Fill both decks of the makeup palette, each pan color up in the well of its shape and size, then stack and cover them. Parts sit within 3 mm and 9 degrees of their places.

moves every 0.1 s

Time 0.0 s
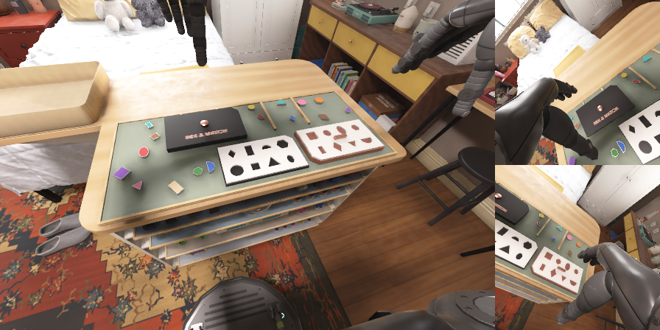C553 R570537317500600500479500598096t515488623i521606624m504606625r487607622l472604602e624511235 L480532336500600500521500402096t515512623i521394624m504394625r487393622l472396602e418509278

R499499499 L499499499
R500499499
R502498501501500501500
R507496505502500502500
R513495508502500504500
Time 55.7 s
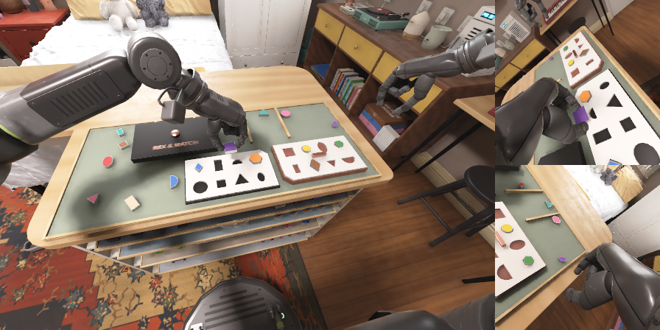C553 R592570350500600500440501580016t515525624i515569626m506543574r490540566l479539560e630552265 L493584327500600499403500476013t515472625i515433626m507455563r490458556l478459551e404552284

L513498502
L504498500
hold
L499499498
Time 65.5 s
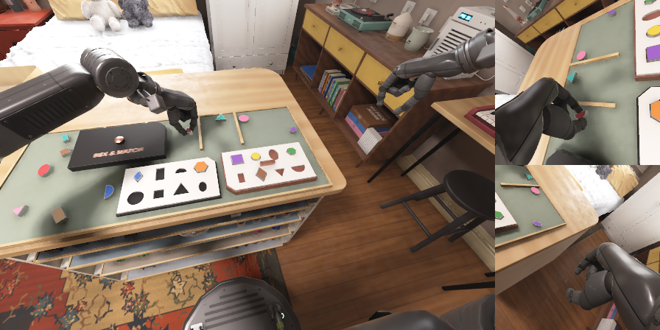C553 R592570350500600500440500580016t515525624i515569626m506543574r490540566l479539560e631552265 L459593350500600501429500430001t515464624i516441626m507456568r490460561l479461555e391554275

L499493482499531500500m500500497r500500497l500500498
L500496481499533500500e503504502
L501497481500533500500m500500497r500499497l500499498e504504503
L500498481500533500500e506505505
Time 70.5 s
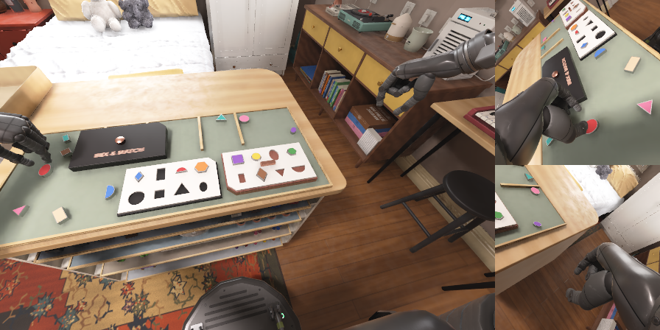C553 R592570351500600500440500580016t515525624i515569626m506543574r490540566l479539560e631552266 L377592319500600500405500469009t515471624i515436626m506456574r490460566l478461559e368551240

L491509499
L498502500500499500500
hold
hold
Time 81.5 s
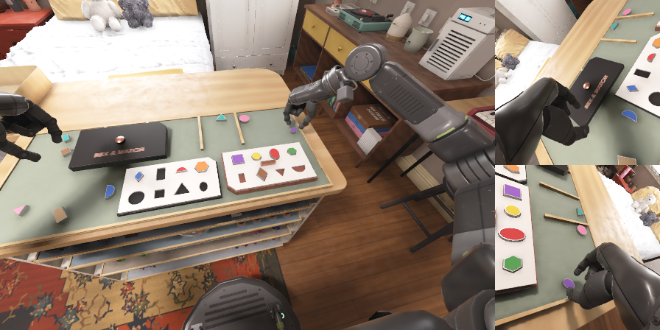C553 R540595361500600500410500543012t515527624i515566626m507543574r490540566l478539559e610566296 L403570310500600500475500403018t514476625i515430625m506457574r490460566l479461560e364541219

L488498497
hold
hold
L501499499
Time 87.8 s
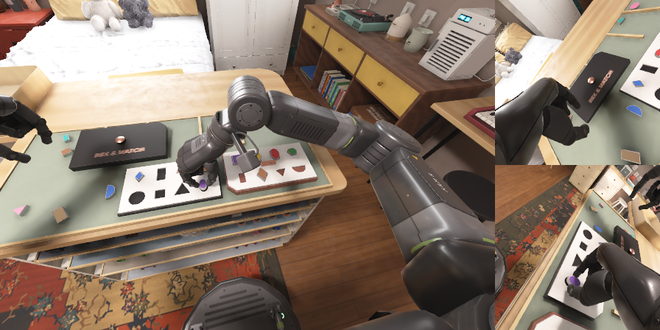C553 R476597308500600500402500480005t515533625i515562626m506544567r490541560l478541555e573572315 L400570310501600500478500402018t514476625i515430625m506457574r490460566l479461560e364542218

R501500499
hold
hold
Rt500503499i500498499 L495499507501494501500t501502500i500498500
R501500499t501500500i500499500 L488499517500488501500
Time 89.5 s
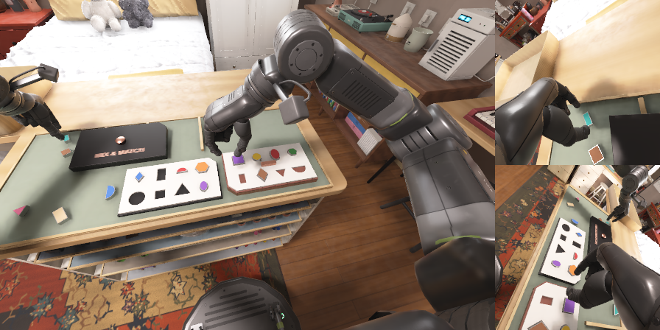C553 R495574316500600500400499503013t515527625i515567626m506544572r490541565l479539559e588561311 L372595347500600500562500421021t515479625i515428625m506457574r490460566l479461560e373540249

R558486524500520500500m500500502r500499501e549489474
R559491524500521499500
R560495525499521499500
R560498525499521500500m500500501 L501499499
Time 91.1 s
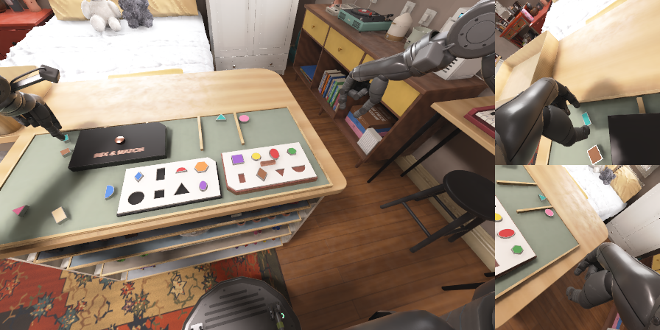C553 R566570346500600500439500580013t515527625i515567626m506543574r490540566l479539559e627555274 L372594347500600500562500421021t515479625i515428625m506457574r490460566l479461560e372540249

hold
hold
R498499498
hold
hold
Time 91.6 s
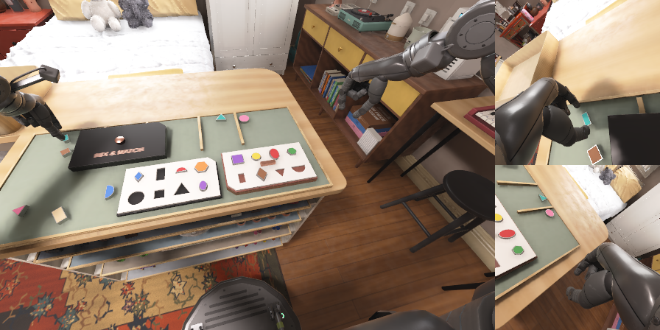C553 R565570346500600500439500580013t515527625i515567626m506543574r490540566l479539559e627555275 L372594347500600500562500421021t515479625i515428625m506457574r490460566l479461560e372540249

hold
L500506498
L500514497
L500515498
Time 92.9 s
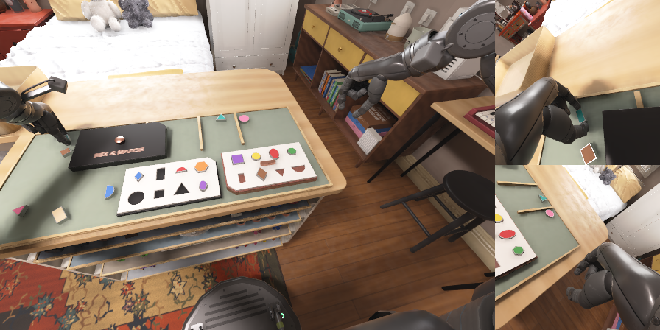C553 R565570346500600500439500580013t515527625i515567626m506543574r490540566l479539559e627555275 L372600347500600500562500421013t515472624i515432625m506457574r490460566l479461560e372542249

Lt500494500i500505500
L500500499t500499500i500501500
Lt501495499i501505499m500500498r500500499l500500499
Lt501492497i501508497m500500497r500500497l500500497
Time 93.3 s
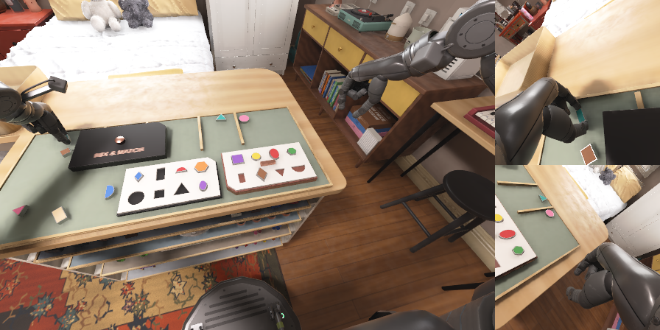C553 R565570346500600500439500580013t515527625i515567626m506543574r490540566l479539559e627555275 L372600347500600500562500421011t515471625i516433626m506457573r490460566l479461559e372542249

L500498498i501508498m500500497
L502489498t501492498i501510498m500500497r500500497l501500497
L505477498m500500497r500500497e501489498
L517469495500501500500m500500497r500500497l501499498
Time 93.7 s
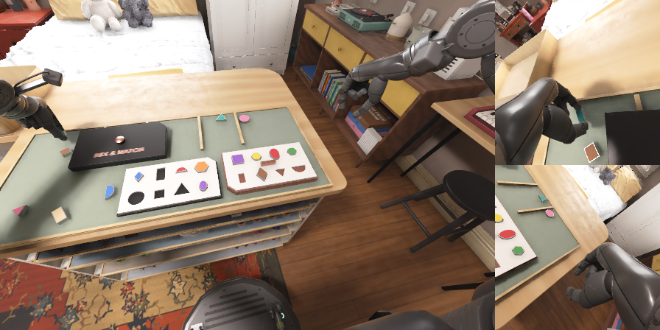C553 R565570346500600500439500580013t515527625i515567626m506543574r490540566l479539559e627555275 L373594346500600500562500421010t515471624i516435625m506456569r490460562l479460555e372540249

L533469491500503500500t501491498m500500497r500500497l500500498
L548476487500505500500
L558485485500506500500i501508498m500500497r500499497l500500498e502489500
L563492483500506500500e505489506
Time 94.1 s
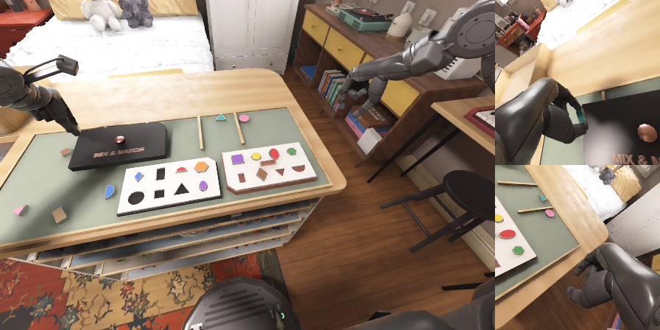C553 R565570346500600500439500580013t515527625i515567626m506543574r490540566l479539559e627555275 L394586341500600501556501417010t515471624i516435626m506456566r490459558l479460553e373535248

L564497483499507500500m500500497l500499498e508491511
L563499483499507500500m500499498r499499498e510493515
L565500483500507499500e513490518
L564500483500506499500
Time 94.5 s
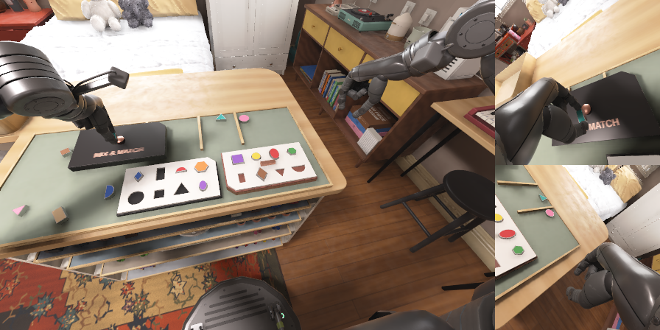C553 R565570346500600500439500580013t515527625i515567626m506543574r490540566l479539559e627555275 L421586334500600501547501412010t515471624i516435626m506456563r490458556l478459551e376531253

L563499483499506500500m500499499r500498499l500499499
L564499482499507500500
L564499483500507499500e529489530
L564499483500507499500e533489531
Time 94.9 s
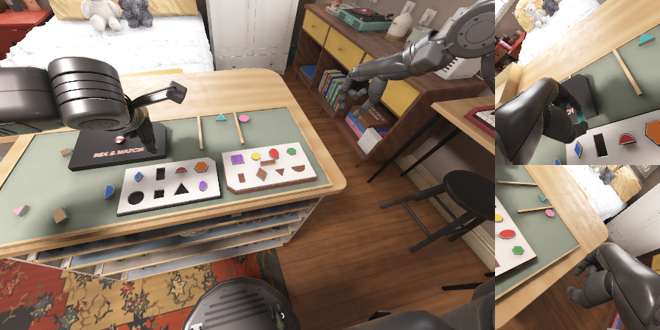C553 R565570346500600500439500580013t515527625i515567626m506543574r490540566l479539559e627555275 L448586327500600501539501408011t515471624i516435626m506455562r490457556l478458551e386527265

Re501497499 L563499483500507500500e537488532
L563500482500507500500e542490531
L563498483500506499500e545490529
L563500482499506499500
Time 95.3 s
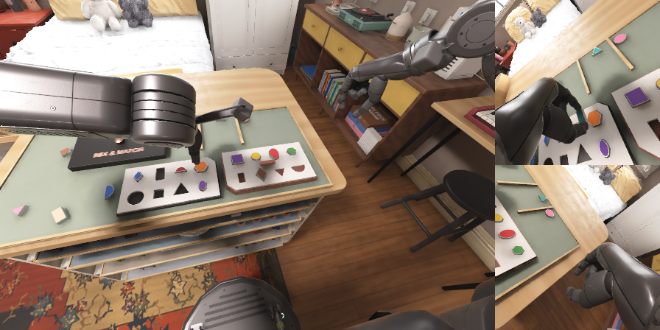C553 R565570346500600500439500580013t515527625i515567626m506543574r490540566l479539559e627554275 L475586320500600500530500405011t515471624i516435626m506455562r490457556l478458551e403523278

L561500483500506499500
L555504485500506500500
L545507488500505500500e542502516
L530512491500504499500e530503510
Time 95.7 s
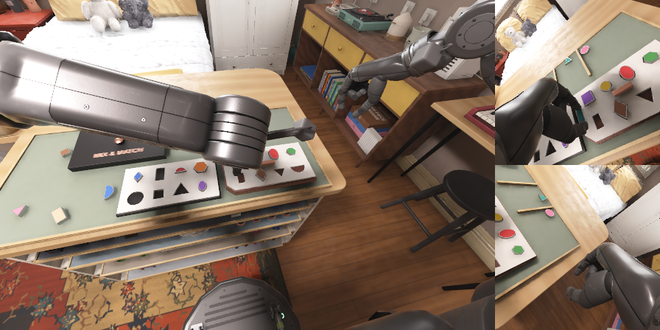C553 R565570346500600500439500580013t515527625i515567626m506543574r490540566l479539559e626554274 L496588314499600500522500403011t515471624i516435626m506455562r490457556l478458551e423522287

L515515494e516506508
L504510497
L500504498
L499500499
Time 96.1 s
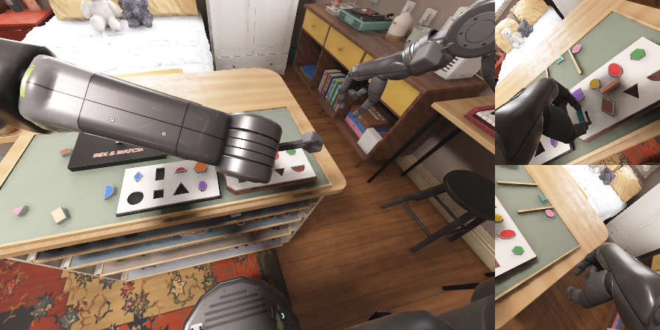C553 R565570346500600500439500580013t515527625i515567626m506543574r490540566l479539559e626554275 L499592313500600500522500402011t515471624i516435626m506455562r490457556l478458551e427524288

hold
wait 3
L498499499
hold
hold
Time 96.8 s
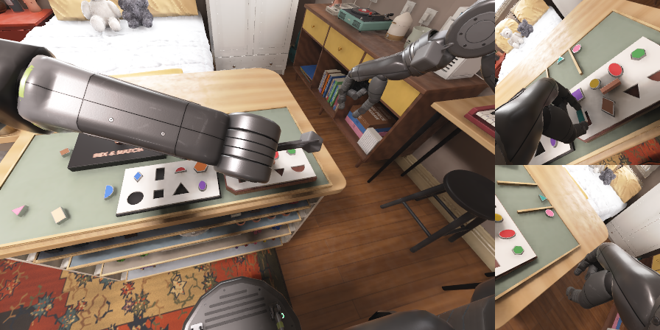C553 R565570346500600500439500580013t515527625i515567626m506543574r490540566l479539559e626554275 L499592314500600500521500402011t515471624i516435626m506455562r490457556l478458551e427524288

hold
L499501498500499500500
L499504497
L500505497
L500504498
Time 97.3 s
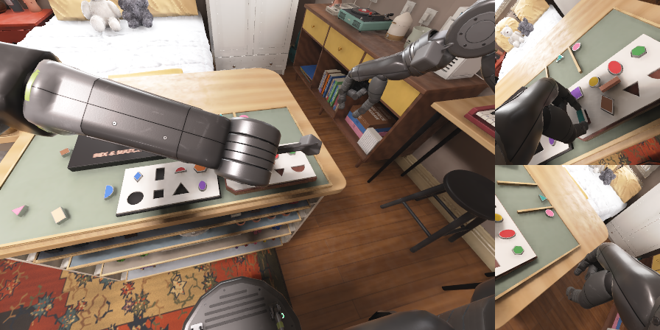C553 R565570346500600500439500580013t515527625i515567626m506543574r490540566l479539559e626554275 L499594313500600500522500403011t515471624i516435626m506455562r490457556l478458551e427525289

hold
hold
L499499499500499500500
hold
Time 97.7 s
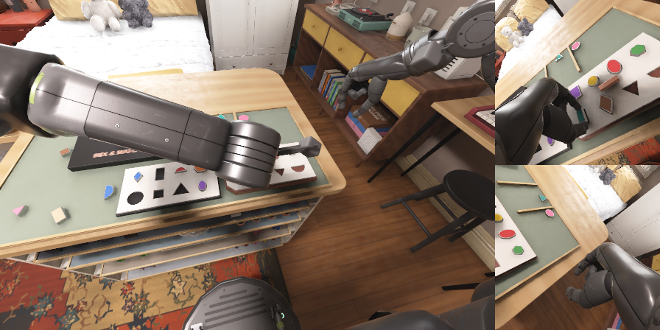C553 R565570346500600500439500580013t515527625i515567626m506543574r490540566l479539559e626554275 L499594313500600500523500403011t515471624i516435626m506455562r490457556l478458551e427525289

hold
R490499503500501500500t499495500i500504500 Lt500496499i500504499
R480499507500502500500t499490500i500509500 L499500499t500501500i500501500
R468499512500504500500t500491500 Li500499500
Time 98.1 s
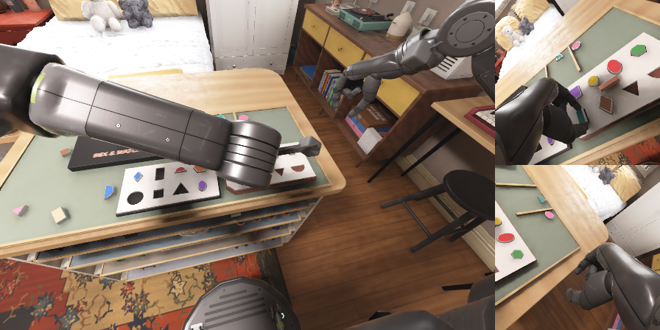C553 R561570348500600500440500580020t515523625i515571626m506544574r490540566l479539559e624555278 L498595313500600500523500403012t515472624i515434626m506455562r490457556l478458551e427526289

R459498515500506500500 Lt500501500i500498500
R449498519500507500500 Lt500502500i500498500
R443499522500508500500 L500497499t500503500i500497500
R440500523501508500500 L499487499t500503500i500497500m500501502r500501501l500501501
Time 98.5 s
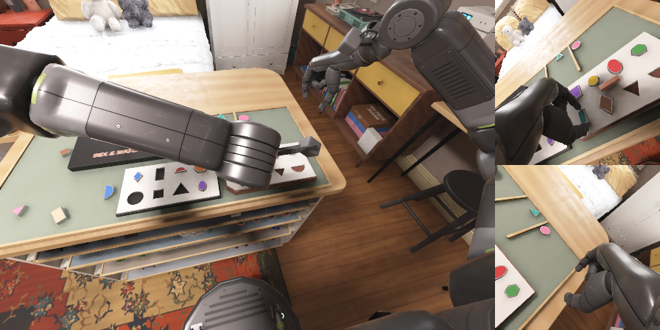C553 R541570356500600499449501586027t515518625i515576626m506544574r490540566l479539559e611556295 L499595313500600500523500403016t515474624i515431626m506455562r490457556l478458551e428526289

R441503522501508500500e453497538 L496475498500501500500t500503500m500501505r500501502l501503503
R441507522501508500500e453498533 L486464497500502500500m500500506r500502506l500501504
R443514521501508500500e452501528 L473458496500503500500m500500506r500501504l500501503
R446523521501507500500 L456460495500504500500m500500506r500501507l501500505
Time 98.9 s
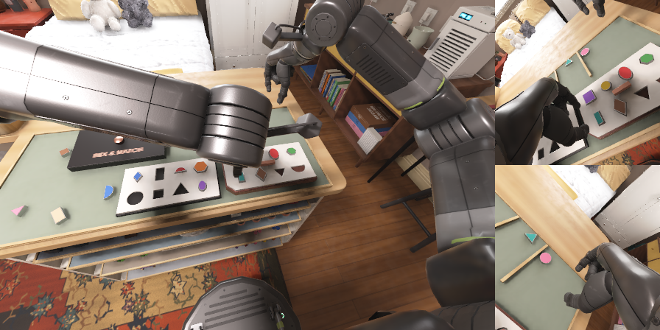C553 R517574366500600499459501591027t515518625i515576626m506544574r490540566l479539559e591556310 L493581312500600500521500402019t515477624i515429626m507455569r490459560l478460554e420519284

R451530519501507500500 L444466494500505500500m500501504r500501505l501501504
R462536514501506500500 L436476494500506500500m500501503r500501503l501500504e436501460
R474536509501504500500 L434483493500506500500r500500502l500500502
R488532505 L434490493499506500500r500500501
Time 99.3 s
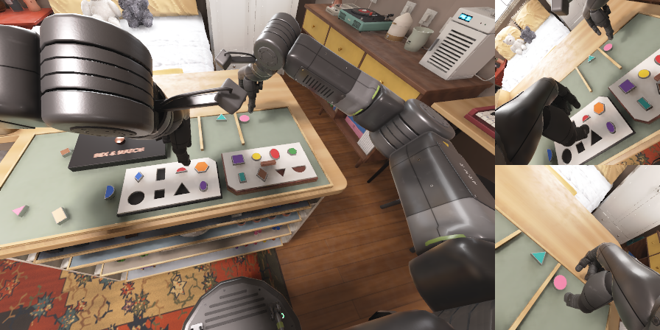C553 R501588372500600500466500594027t515517625i515576626m506544574r490540566l479539559e578561315 L468571310500600500513500401019t515477624i515429626m507457573r490460565l479461559e394519268

R496524501 L433495493499506500500
R500514500 L431499493500507501500e449527439
L431499493500507501500
L432499493500506500500
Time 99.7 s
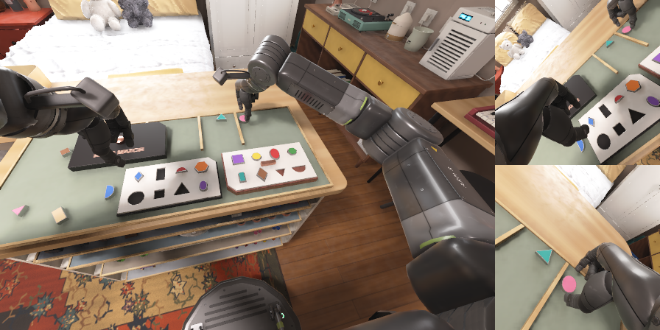C553 R500595373500600500467500594027t515517625i515576626m506544574r490540566l479539559e577565315 L440570308500600500503500400019t515477624i515429626m507457574r490460566l479461559e372530243

L431499493500506500500
L432499493500507501500
L432499493500507501500
L433499493500507501500
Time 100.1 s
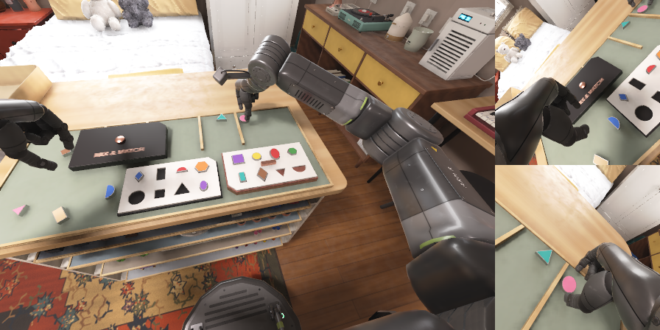C553 R500594373500600500467500594027t515517625i515576626m506544574r490540566l479539559e577565315 L411570306500600500494500400019t515477624i515429626m507457574r490460566l479461559e364542220

L432499493500506500500
R501499499 L433498494500506500500
L434498494500507501500
L440498494500506501500
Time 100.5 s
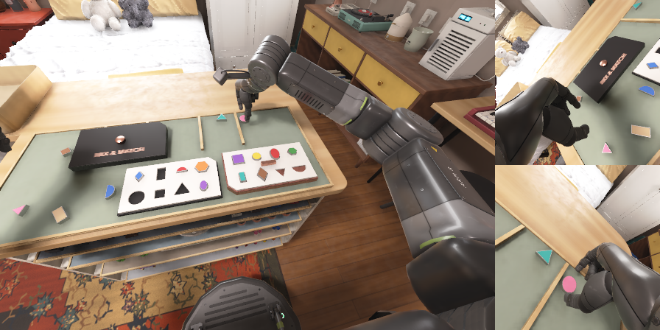C553 R500594373500600500467500594027t515517625i515576626m506544574r490540566l479539559e577565315 L382570303501600499485500401019t515477624i515429626m507457574r490460566l479461559e364548208

L448499494501505501500
L460499495501504501500
L473499497500503501500
L487498498
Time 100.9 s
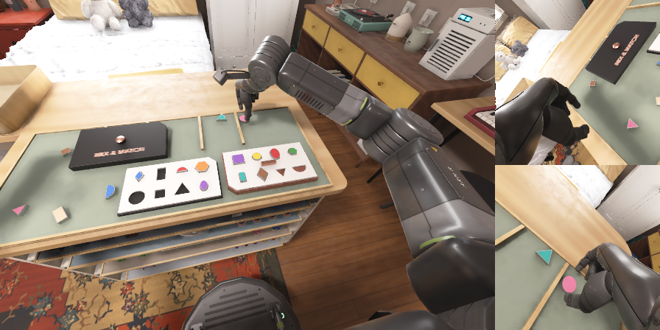C553 R500595373500600500467500594027t515517625i515576626m506544574r490540566l479539559e578565315 L364570302500600500479500402019t515477624i515429626m507457574r490460566l479461559e364549207

L497498499
hold
hold
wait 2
R502499500 L503498500
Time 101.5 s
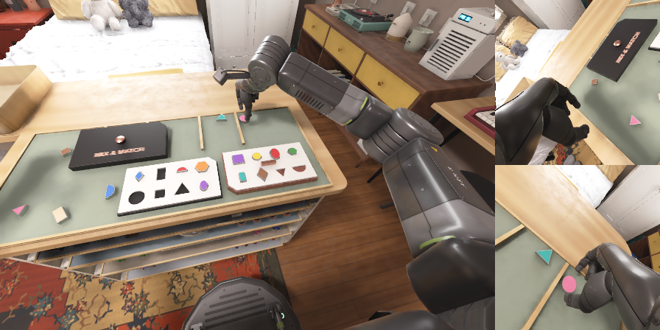C553 R500595373500600500467500594027t515517625i515576626m506544574r490540566l479539559e577565315 L363570301500600500478500402019t515477624i515429626m507457574r490460566l479461559e364549207

hold
hold
hold
R502506499500501500500
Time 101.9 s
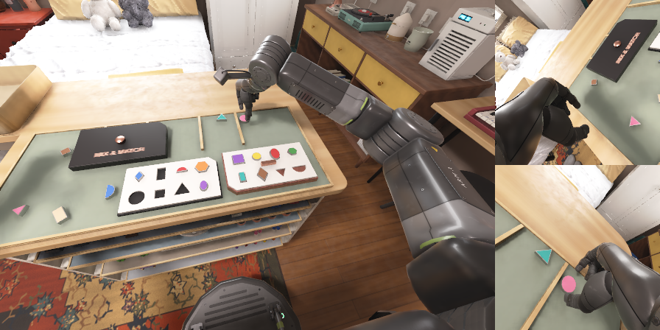C553 R501595374500600500467500594027t515517625i515576626m506544574r490540566l479539559e578565315 L364570302500600500478500402019t515477624i515429626m507457574r490460566l479461559e364549207

R503513499
R503514499
R502510499
R501505499
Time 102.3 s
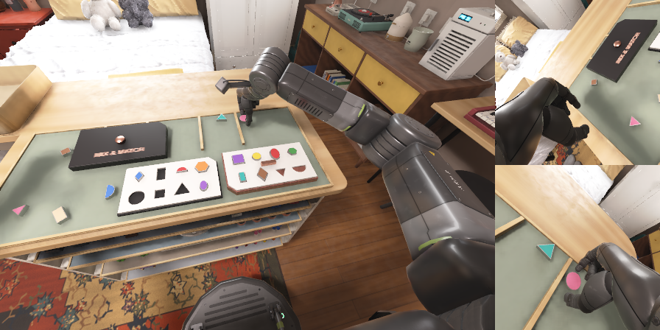C553 R501600373500600500467500595027t515517625i515576626m506544574r490540566l479539559e578568314 L364570302500600500478500402019t515477624i515429626m507457574r490460566l479461559e364549207

hold
hold
R501500499t500507500i500493500
R501499499
Rt500507500i501492500
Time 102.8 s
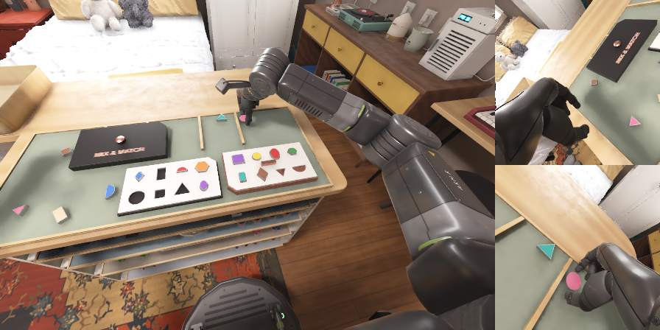C553 R501600374500600500467500595021t515522625i514574626m506543574r490540566l479539559e578568314 L364570302500600500478500402019t515477624i515429626m507457574r490460566l479461559e364549207

R501500499t500505500i501491499
Rt500505500i501491499
Rt500502499i500494499
Rt500506498i501491498m500500498r500500499l500500499
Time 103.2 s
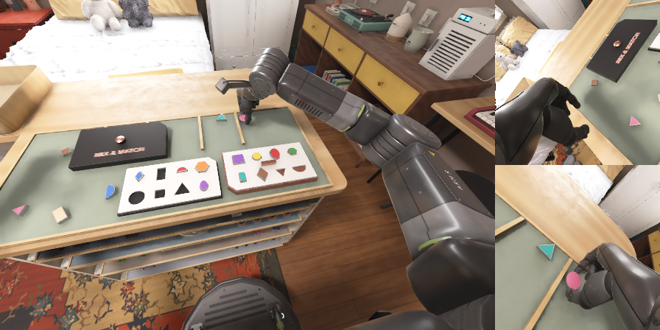C553 R501600374500600500467500595017t515525625i515570626m506543574r490540566l479539559e578568314 L364570302500600500478500402019t515477624i515429626m507457574r490460566l479461559e364549207

Rt500509497i501488497m500500497r500500497l500500497
Rt501509498m500500497l501500497
R501498498t501509498m500500497r500500497
R500489497m500500497r500500497l501501498
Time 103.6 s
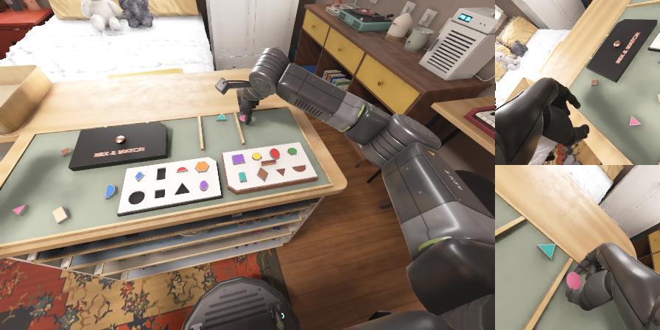C553 R501600373500600500467500595016t515525624i515569626m506544570r490540562l479539556e578568314 L364570302500600500478500402019t515477624i515429626m507457574r490460566l479461559e364549207

R496479494500499500500m500500497l500500498
R485475482500494500500m500500497r500500497l500500498
R475479468500489500500m500500497l500500498
R466487456500486500500m500500497r500501497l500501498e488496504
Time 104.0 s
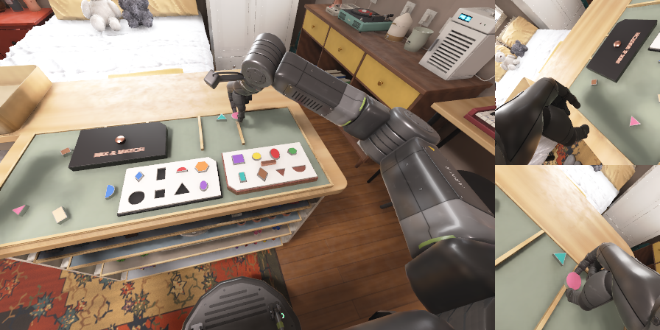C553 R493591364500600500458500591016t515525624i514569626m506544566r490540559l479540553e576565315 L364570302500600500478500402019t515477624i515429626m507457574r490460566l479461559e364549207

R460494450500484501500e484498504
R458499448499483500500m500501497l500501498
R458499448499482500500r500501499
R458499448500482500500
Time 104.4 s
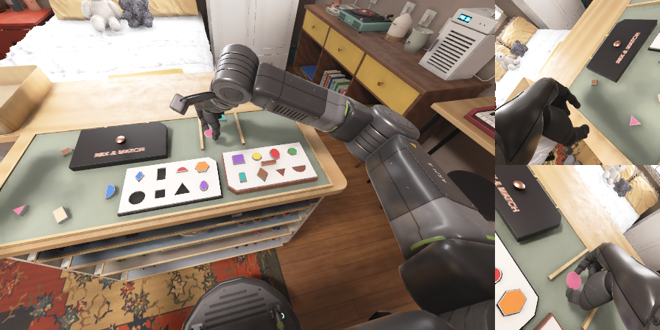C553 R475591343500600500436500577017t515525624i514569626m506545563r490541557l478541551e568565317 L364570302500600500478500402019t515477624i515429626m507457574r490460566l479461559e364549207

R458499448500482501500
R458499447500483501500r499501499l500501500
R458499448500483500500e463498501
R457498447500482500500e460496500
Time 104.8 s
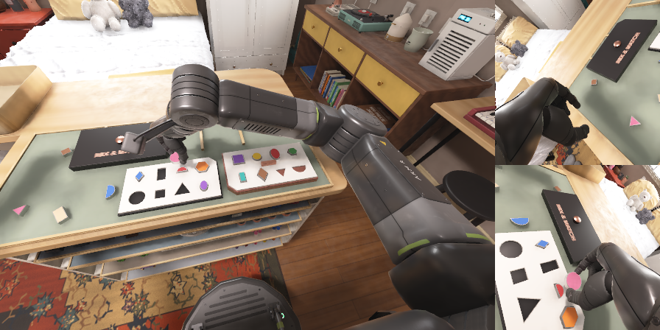C553 R457591321500600501419500559017t515525624i514569626m506545563r490542556l478542551e554566318 L364570302500600500478500402019t515477624i515429626m507457574r490460566l479461559e364549207

R459498449499483500500
R463499453499485501500
R469500460500487501500
R479505472500491501500
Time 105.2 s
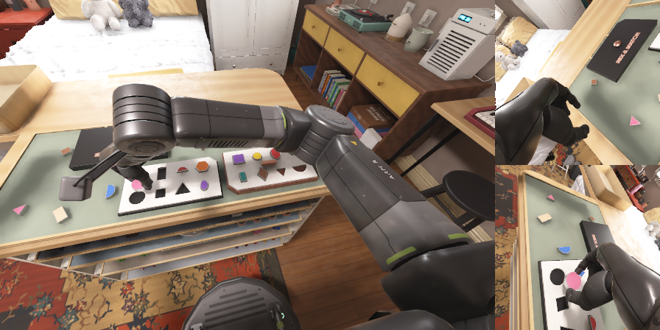C553 R442591303500600500408500540017t515525624i514569626m506545563r490542556l478542551e538565317 L364570302500600500478500402019t515477624i515429626m507457574r490460566l479461559e364549207

R488509484500495500500
R496507493500498500500
R500503497500499501500
hold
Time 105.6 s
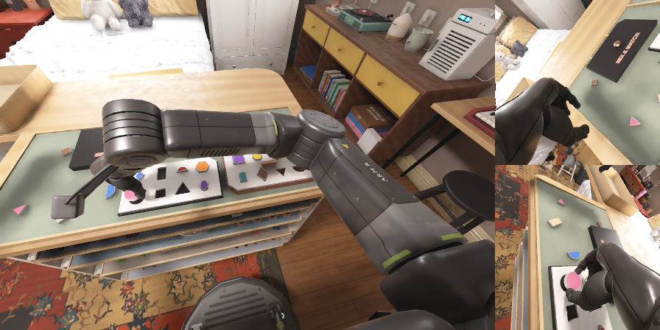C553 R440594300500600500407500537017t515525624i514569626m506545563r490542556l478542551e535567315 L364570302500600500478500402019t515477624i515429626m507457574r490460566l479461559e364549207

hold
hold
R501502500499499500500
R501506500
R501506500499499500500
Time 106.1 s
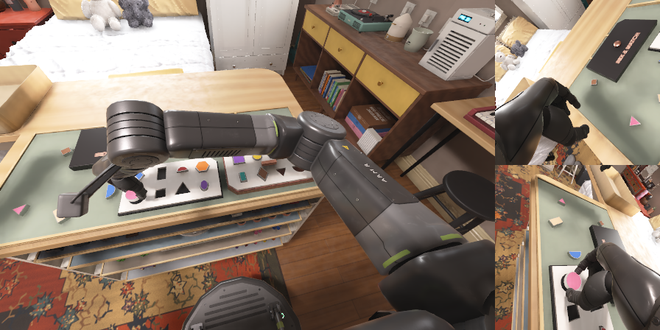C553 R440595300500600499407500537017t515525624i514569626m506545563r490542556l478542551e535568315 L364570302500600500478500402019t515477624i515429626m507457574r490460566l479461559e364549207

R501504499
hold
hold
hold
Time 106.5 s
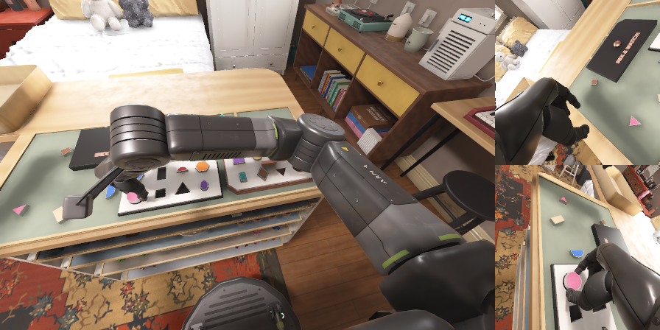C553 R439597300500600499407500536017t515525624i514569626m506545563r490542556l478542551e536569315 L364570302500600500478500402019t515477624i515429626m507457574r490460566l479461559e364549207

R501499500t500505499i501495499 L505499506500495500500t501499500i500501500
R501500500t501500500i500499500 L508499513500488500500
Rt500499500i500501500 L513500522500480500500t500499500
Rt500498500i500502500 L516501529500474500500
